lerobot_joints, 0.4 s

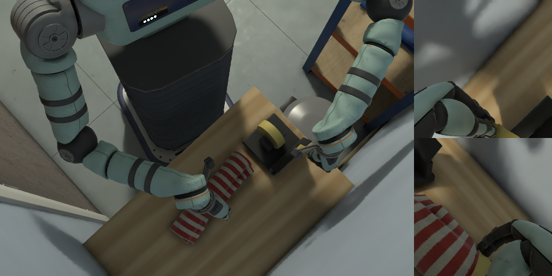R joints 30 20 -33 92 61 -97 51, 447 -92 48, -30 -1 -95, 89 36 -28, 46, tips 13 8 104, 18 67 105, 4 67 105. L joints 66 49 -75 92 95 -89 101, 466 169 118, -46 -12 -88, -85 -24 47, 0, tips 12 -35 106, 16 -44 106, 4 -40 106. Torso joints 374. Base. Camera 533 -165 1335, -18 10 -98, 48 88 0
{"right_j1.pos": 29.7, "right_j2.pos": 20.2, "right_j3.pos": -33.0, "right_j4.pos": 91.6, "right_j5.pos": 60.5, "right_j6.pos": -97.4, "right_j7.pos": 51.5, "right_grip.pos": 58, "right_thumb_x.pos": 12.8, "right_thumb_y.pos": 8.3, "right_thumb_z.pos": 104.3, "right_index_x.pos": 17.8, "right_index_y.pos": 67.2, "right_index_z.pos": 105.3, "right_middle_x.pos": 3.6, "right_middle_y.pos": 67.5, "right_middle_z.pos": 105.5, "left_j1.pos": 65.9, "left_j2.pos": 49.1, "left_j3.pos": -75.3, "left_j4.pos": 92.5, "left_j5.pos": 95.3, "left_j6.pos": -88.8, "left_j7.pos": 100.6, "left_grip.pos": 0, "left_thumb_x.pos": 11.7, "left_thumb_y.pos": -34.9, "left_thumb_z.pos": 105.7, "left_index_x.pos": 16.3, "left_index_y.pos": -44.3, "left_index_z.pos": 106.1, "left_middle_x.pos": 4.0, "left_middle_y.pos": -39.9, "left_middle_z.pos": 106.2, "t1.pos": 373.7, "forward.pos": 0.0, "left.pos": 0.0, "turn_left.pos": 0.0}

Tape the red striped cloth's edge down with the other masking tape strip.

{"right_j1.pos": 39.1, "right_j2.pos": 15.4, "right_j3.pos": -33.7, "right_j4.pos": 74.6, "right_j5.pos": 73.9, "right_j6.pos": -112.5, "right_j7.pos": 56.4, "right_grip.pos": 38, "right_thumb_x.pos": 12.5, "right_thumb_y.pos": 13.5, "right_thumb_z.pos": 104.3, "right_index_x.pos": 17.8, "right_index_y.pos": 66.9, "right_index_z.pos": 105.4, "right_middle_x.pos": 3.6, "right_middle_y.pos": 67.1, "right_middle_z.pos": 105.4, "left_j1.pos": 65.9, "left_j2.pos": 49.1, "left_j3.pos": -75.3, "left_j4.pos": 92.5, "left_j5.pos": 95.3, "left_j6.pos": -88.8, "left_j7.pos": 100.6, "left_grip.pos": 0, "left_thumb_x.pos": 14.9, "left_thumb_y.pos": -59.0, "left_thumb_z.pos": 96.1, "left_index_x.pos": 16.4, "left_index_y.pos": -28.1, "left_index_z.pos": 99.1, "left_middle_x.pos": 4.2, "left_middle_y.pos": -32.7, "left_middle_z.pos": 102.3, "t1.pos": 373.6, "forward.pos": 0.0, "left.pos": -0.1, "turn_left.pos": 0.0}
